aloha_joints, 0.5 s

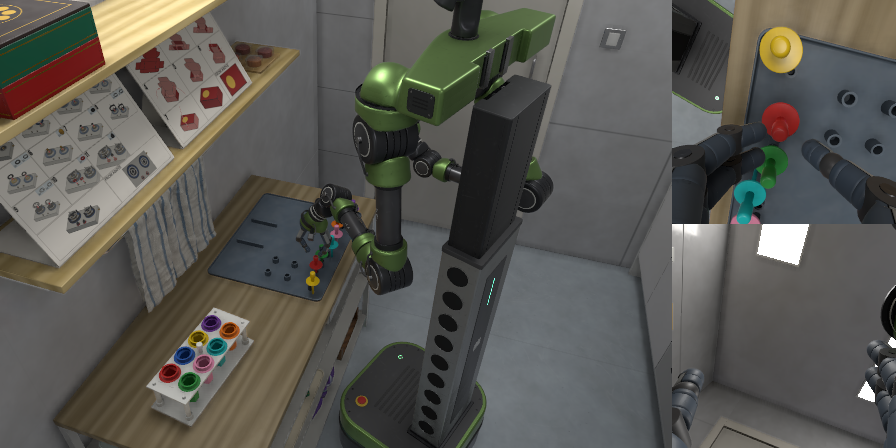R joints 0 -44 132 1 40 -2, 303 -222 1352, 19 -1 98, -98 1 19, 126, tips 0 -75 146, 12 74 147, -12 74 147. L joints -28 -17 115 -33 -75 -122, 382 129 905, 0 0 -100, 88 47 0, 28, tips 0 23 146, 12 -22 147, -12 -22 147. Torso joints 747. Base. Camera -518 1155 2122, 48 -61 -63, -78 -63 1
[-0.482, -0.298, 2.006, -0.580, -1.317, -2.135, 0.22, 0.000, 0.023, 0.146, 0.012, -0.022, 0.147, -0.012, -0.022, 0.147, -0.008, -0.761, 2.311, 0.026, 0.698, -0.026, 1.00, 0.000, -0.075, 0.146, 0.012, 0.074, 0.147, -0.012, 0.074, 0.147, 0.747, 0.000, 0.000, 0.000]

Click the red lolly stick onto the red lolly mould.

[-0.484, -0.298, 1.949, -0.588, -1.264, -2.107, 0.20, 0.000, 0.020, 0.146, 0.012, -0.019, 0.147, -0.012, -0.019, 0.147, -0.008, -0.761, 2.311, 0.026, 0.698, -0.026, 1.00, 0.000, -0.075, 0.146, 0.012, 0.074, 0.147, -0.012, 0.074, 0.147, 0.747, 0.000, 0.000, 0.000]
